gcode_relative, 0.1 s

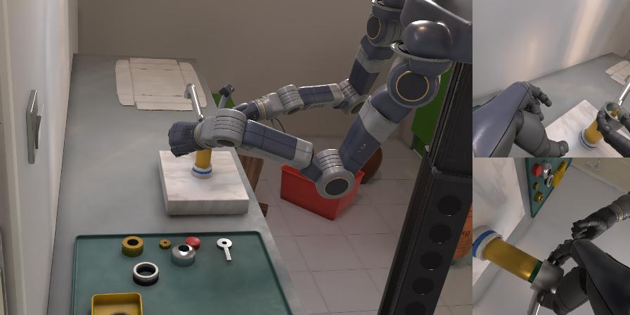R 530 -37 198, 95 -15 -27, 14 99 -6, 47, tips 15 16 124, 24 79 125, 6 77 126, -10 43 56, -22 42 50. L 555 112 217, -5 -72 -69, -100 7 0, 44, tips 15 -6 124, 15 -87 126, 6 -44 74, -9 -41 66, -21 -39 59. Base. Camera 375 1434 884, 4 -89 -46, -99 -11 11

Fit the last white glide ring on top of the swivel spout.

T1 G91 G1 X-0.1 Y0.1 Z-2.6 A0.0 B0.0 C0.0 S32.3
T2 G91 G1 X0.0 Y0.0 Z0.0 A0.0 B0.0 C0.0 S44.6
